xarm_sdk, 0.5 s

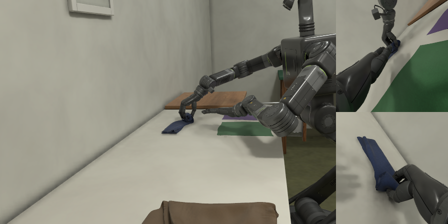R 567 -242 803, 14 4 -99, 95 29 15, 9, tips 15 36 123, 21 59 125, 4 60 125, -12 56 122, -28 58 109. L 420 -65 796, 41 -26 -87, -61 64 -48, 30, tips 55 -104 74, 26 -144 97, 4 -153 102, -18 -145 97, -40 -123 85. Base. Camera 613 1521 1227, 3 -98 -21, -100 -2 -7
right.set_servo_cartesian([567.0, -242.0, 803.1, 171.6, 0.2, 107.2])
right.set_gripper_position(78)
right.move_thumb(15.3, 35.5, 123.4)
right.move_index(21.3, 58.9, 124.9)
right.move_middle(4.2, 59.7, 124.7)
right.move_ring(-12.3, 56.3, 121.8)
right.move_little(-27.8, 58.1, 109.4)
left.set_servo_cartesian([420.2, -65.4, 795.7, -151.5, 5.8, -133.2])
left.set_gripper_position(263)
left.move_thumb(55.1, -103.8, 74.3)
left.move_index(26.4, -143.6, 96.6)
left.move_middle(4.1, -153.5, 102.2)
left.move_ring(-17.6, -145.0, 97.4)
left.move_little(-39.7, -122.6, 85.3)
base.move(0.0, 0.0, 0.0)

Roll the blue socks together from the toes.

right.set_servo_cartesian([567.0, -241.8, 801.5, 171.7, 0.2, 107.2])
right.set_gripper_position(79)
right.move_thumb(15.1, 34.8, 123.8)
right.move_index(20.6, 58.0, 125.1)
right.move_middle(4.3, 57.7, 124.1)
right.move_ring(-12.4, 53.4, 121.9)
right.move_little(-27.6, 56.5, 109.4)
left.move_thumb(55.1, -103.8, 74.4)
left.move_index(26.4, -143.7, 96.5)
left.move_middle(4.1, -153.6, 102.0)
left.move_ring(-17.5, -145.1, 97.4)
left.move_little(-39.4, -122.5, 84.9)
